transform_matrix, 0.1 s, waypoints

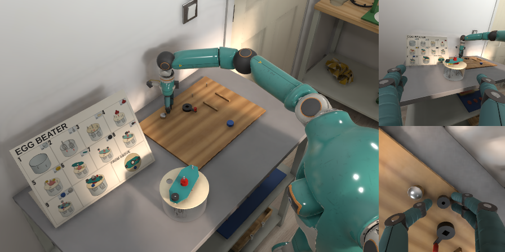R 495 -611 30, 0 0 -100, -15 -99 0, 35, tips 0 -26 145, 12 25 147, -12 25 146. L 453 196 197, 36 -93 -7, -93 -37 0, 126, tips 0 75 145, 12 -74 147, -12 -74 147. Base. Camera 574 609 1170, -9 -69 -72, -99 14 0
right matrix: 0.989 -0.147 -0.003 0.495 -0.147 -0.989 0.000 -0.611 -0.003 0.000 -1.000 0.030; gripper: 0.035; thumb: 0.000 -0.026 0.145; index: 0.012 0.025 0.147; middle: -0.012 0.025 0.146
left matrix: 0.023 -0.931 0.365 0.453 -0.065 -0.365 -0.929 0.196 0.998 -0.002 -0.069 0.197; gripper: 0.126; thumb: 0.000 0.075 0.145; index: 0.012 -0.074 0.147; middle: -0.012 -0.074 0.147
base: 0.000 0.000 0.000

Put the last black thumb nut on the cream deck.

right matrix: 0.989 -0.147 0.005 0.495 -0.147 -0.989 -0.001 -0.611 0.005 0.000 -1.000 0.029; gripper: 0.033; thumb: 0.000 -0.024 0.146; index: 0.012 0.023 0.147; middle: -0.012 0.023 0.146
left matrix: 0.024 -0.930 0.366 0.453 -0.066 -0.367 -0.928 0.196 0.998 -0.002 -0.070 0.198
